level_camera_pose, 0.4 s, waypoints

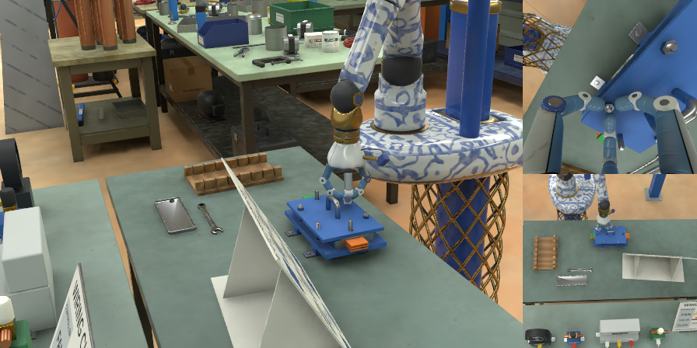R 170 640 1402, -1 100 -2, -88 -2 -48, 18, tips 0 -17 132, 14 9 133, -15 9 133. Base. Camera 703, -2 37 93, 100 5 0
R542660600499600498412498452018t500500500i500500500m500500500 B500500500

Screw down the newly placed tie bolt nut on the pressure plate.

R542661600499600498412498453018t500499500m500501500
